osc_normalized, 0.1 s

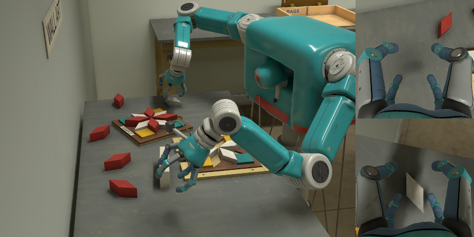R 326 -440 63, 1 -57 -82, -70 58 -41, 78, tips 0 -46 123, 45 0 123, 0 46 123, -46 0 123. L 597 311 136, 58 -27 -77, 20 -87 46, 75, tips 0 45 123, 44 0 123, 0 -44 123, -44 0 123. Base. Camera 929 1269 759, -31 -85 -42, -93 35 -2

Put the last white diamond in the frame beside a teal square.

[0.000, 0.004, -0.031, 0.000, 0.000, 0.000, -0.21, 0.000, 0.000, 0.000, 0.000, 0.000, 0.000, 0.000, 0.000, 0.000, 0.000, 0.000, 0.000, 0.000, 0.000, 0.000, 0.000, 0.000, 0.000, -0.21, 0.000, 0.000, 0.000, 0.000, 0.000, 0.000, 0.000, 0.000, 0.000, 0.000, 0.000, 0.000, 0.000, 0.000, 0.000]
